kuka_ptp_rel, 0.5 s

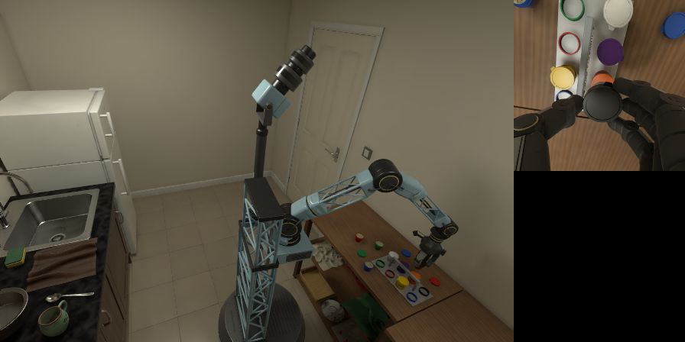R joints 22 44 4 85 -3 52 -32, 779 -249 173, 0 0 -100, 97 26 0, 50, tips 0 -33 175, 30 27 177, 0 41 178, -30 24 177. Torso joints 532. Base. Camera -406 -870 1261, 25 81 -53, 96 -25 7

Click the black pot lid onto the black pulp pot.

PTP_REL {A1 4.20, A2 6.28, A3 -0.21, A4 -8.62, A5 -0.05, A6 2.32, A7 -4.73}
GRIP(35.6)
SET_index({index_x 0.0, index_y -1.3, index_z -0.9})
SET_ring({ring_x 0.0, ring_y -1.4, ring_z -0.5})
